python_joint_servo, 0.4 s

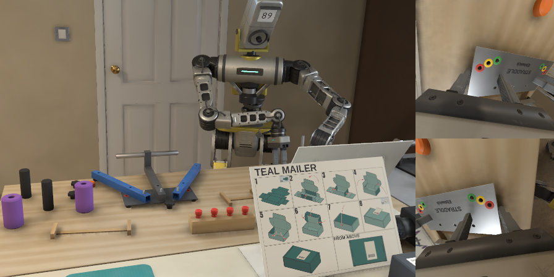R joints 50 -9 -90 92 34 -92 160, 303 156 31, 27 13 -96, -85 -44 -30, 60. L joints 63 34 -73 59 86 -93 -40, 484 244 30, -31 -16 -94, -84 -43 35, 59. Torso joints 419. Base. Camera 2132 48 670, -95 -11 -28, -12 99 4
right.servo_j([0.873, -0.153, -1.563, 1.611, 0.596, -1.605, 2.789])
right.gripper.move(0.060)
left.servo_j([1.101, 0.593, -1.267, 1.033, 1.496, -1.630, -0.704])
left.gripper.move(0.059)
torso.move(0.419)
base.move(0.000, 0.000, 0.000)

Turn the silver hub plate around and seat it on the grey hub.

right.servo_j([0.883, -0.150, -1.558, 1.616, 0.583, -1.600, 2.787])
right.gripper.move(0.091)
left.servo_j([1.098, 0.593, -1.263, 1.041, 1.511, -1.646, -0.697])
left.gripper.move(0.092)
